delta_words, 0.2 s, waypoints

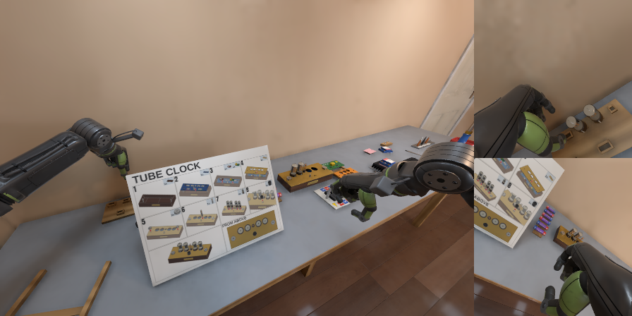R 289 351 316, 1 100 -1, -31 2 95, 17, tips 17 24 106, 17 70 108, 6 44 74, -10 41 66, -22 39 60. L -412 375 518, 0 100 -1, 42 -1 -91, 25, tips 15 -19 124, 15 -74 126, 6 -44 74, -10 -40 66, -21 -39 60. Base. Camera 1327, 0 52 85, 100 0 0

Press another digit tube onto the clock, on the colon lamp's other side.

R right 0 tipaway 0 open 1t500499500i500500500m500500499r500500500l500500500 L right 7 down 6 away 3 tipaway 0t500500500i500500500m500500500r500500500l500500500 B500500500
